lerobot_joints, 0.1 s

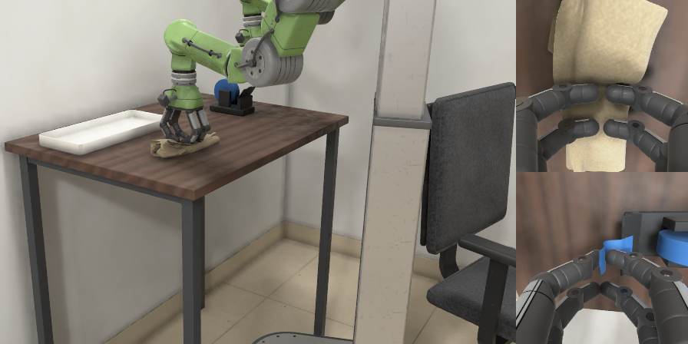R joints 48 -34 79 55 49 -139 24, 283 -452 116, -14 6 -99, 93 -34 -15, 0, tips 18 -4 148, 18 11 147, -18 5 147, -18 -9 147. L joints -38 -1 18 81 138 122 -25, 386 -42 15, 0 0 -100, 93 -36 0, 4, tips 18 10 130, 18 -10 130, -18 -10 131, -18 9 130. Torso joints 840. Base. Camera -56 1344 441, 17 -93 -32, -98 -19 3
{"right_j1.pos": 48.4, "right_j2.pos": -34.1, "right_j3.pos": 79.5, "right_j4.pos": 55.3, "right_j5.pos": 49.0, "right_j6.pos": -138.8, "right_j7.pos": 23.7, "right_grip.pos": 0, "right_thumb_x.pos": 18.2, "right_thumb_y.pos": -4.3, "right_thumb_z.pos": 147.5, "right_index_x.pos": 18.4, "right_index_y.pos": 11.0, "right_index_z.pos": 147.3, "right_middle_x.pos": -18.4, "right_middle_y.pos": 4.5, "right_middle_z.pos": 147.2, "right_ring_x.pos": -18.4, "right_ring_y.pos": -9.5, "right_ring_z.pos": 146.8, "left_j1.pos": -38.0, "left_j2.pos": -1.1, "left_j3.pos": 18.2, "left_j4.pos": 81.2, "left_j5.pos": 138.1, "left_j6.pos": 121.8, "left_j7.pos": -24.8, "left_grip.pos": 3, "left_thumb_x.pos": 18.4, "left_thumb_y.pos": 9.9, "left_thumb_z.pos": 130.3, "left_index_x.pos": 18.4, "left_index_y.pos": -10.1, "left_index_z.pos": 130.4, "left_middle_x.pos": -18.4, "left_middle_y.pos": -9.9, "left_middle_z.pos": 130.6, "left_ring_x.pos": -18.4, "left_ring_y.pos": 9.4, "left_ring_z.pos": 130.2, "t1.pos": 839.6, "forward.pos": 0.0, "left.pos": 0.0, "turn_left.pos": 0.0}

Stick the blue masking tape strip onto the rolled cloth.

{"right_j1.pos": 46.9, "right_j2.pos": -30.0, "right_j3.pos": 80.3, "right_j4.pos": 49.3, "right_j5.pos": 49.8, "right_j6.pos": -141.7, "right_j7.pos": 27.0, "right_grip.pos": 0, "right_thumb_x.pos": 18.2, "right_thumb_y.pos": -0.1, "right_thumb_z.pos": 146.6, "right_index_x.pos": 18.4, "right_index_y.pos": 4.0, "right_index_z.pos": 146.3, "right_middle_x.pos": -18.4, "right_middle_y.pos": 0.1, "right_middle_z.pos": 146.8, "right_ring_x.pos": -18.4, "right_ring_y.pos": -4.8, "right_ring_z.pos": 146.4, "left_j1.pos": -37.2, "left_j2.pos": 2.9, "left_j3.pos": 17.1, "left_j4.pos": 77.4, "left_j5.pos": 138.9, "left_j6.pos": 120.3, "left_j7.pos": -24.7, "left_grip.pos": 4, "left_thumb_x.pos": 18.4, "left_thumb_y.pos": 10.2, "left_thumb_z.pos": 131.4, "left_index_x.pos": 18.4, "left_index_y.pos": -10.6, "left_index_z.pos": 130.9, "left_middle_x.pos": -18.4, "left_middle_y.pos": -9.9, "left_middle_z.pos": 130.7, "left_ring_x.pos": -18.4, "left_ring_y.pos": 10.5, "left_ring_z.pos": 131.2, "t1.pos": 839.4, "forward.pos": 0.0, "left.pos": 0.2, "turn_left.pos": 0.0}
